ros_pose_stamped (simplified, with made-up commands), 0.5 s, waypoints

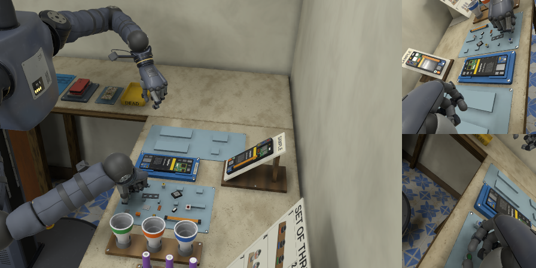R 415 -157 808, 0 0 -100, 0 100 0, 4, tips 18 33 106, 18 61 108, 6 44 74, -10 40 66, -21 39 60. L 404 187 922, 0 0 -100, -67 74 0, 23, tips 16 -20 107, 17 -73 108, 6 -43 74, -10 -40 66, -22 -39 59. Base. Camera 714 -1049 1644, -9 83 -55, 99 13 3
right_pose: {position: {x: 0.4145, y: -0.1572, z: 0.8077}, orientation: {x: 0.001, y: 1.000, z: 0.000, w: 0.002}}
right_gripper: {position: 0.0044}
right_thumb: {thumb_x: 0.0177, thumb_y: 0.0329, thumb_z: 0.1063}
right_index: {index_x: 0.0183, index_y: 0.0610, index_z: 0.1079}
right_middle: {middle_x: 0.0064, middle_y: 0.0436, middle_z: 0.0743}
right_ring: {ring_x: -0.0100, ring_y: 0.0402, ring_z: 0.0659}
right_little: {little_x: -0.0213, little_y: 0.0391, little_z: 0.0597}
left_pose: {position: {x: 0.4041, y: 0.1869, z: 0.9218}, orientation: {x: -0.357, y: 0.934, z: 0.001, w: 0.001}}
left_gripper: {position: 0.0228}
left_thumb: {thumb_x: 0.0160, thumb_y: -0.0205, thumb_z: 0.1068}
left_index: {index_x: 0.0170, index_y: -0.0732, index_z: 0.1078}
left_middle: {middle_x: 0.0060, middle_y: -0.0434, middle_z: 0.0739}
left_ring: {ring_x: -0.0102, ring_y: -0.0402, ring_z: 0.0658}
left_little: {little_x: -0.0217, little_y: -0.0391, little_z: 0.0595}
base: {forward: 0.0000, left: 0.0000, turn_left: 0.000}

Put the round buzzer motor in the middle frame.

right_pose: {position: {x: 0.4143, y: -0.1570, z: 0.8073}, orientation: {x: 0.003, y: 1.000, z: 0.000, w: 0.002}}
right_gripper: {position: 0.0000}
right_thumb: {thumb_x: 0.0177, thumb_y: 0.0374, thumb_z: 0.1063}
right_index: {index_x: 0.0192, index_y: 0.0554, index_z: 0.1080}
right_middle: {middle_x: 0.0063, middle_y: 0.0438, middle_z: 0.0744}
right_ring: {ring_x: -0.0100, ring_y: 0.0405, ring_z: 0.0659}
right_little: {little_x: -0.0206, little_y: 0.0392, little_z: 0.0601}
left_pose: {position: {x: 0.4041, y: 0.1870, z: 0.9217}, orientation: {x: -0.357, y: 0.934, z: 0.001, w: 0.000}}
left_gripper: {position: 0.0230}
left_thumb: {thumb_x: 0.0160, thumb_y: -0.0206, thumb_z: 0.1068}
left_index: {index_x: 0.0170, index_y: -0.0729, index_z: 0.1071}
left_middle: {middle_x: 0.0060, middle_y: -0.0434, middle_z: 0.0740}
left_ring: {ring_x: -0.0103, ring_y: -0.0401, ring_z: 0.0658}
left_little: {little_x: -0.0210, little_y: -0.0393, little_z: 0.0588}
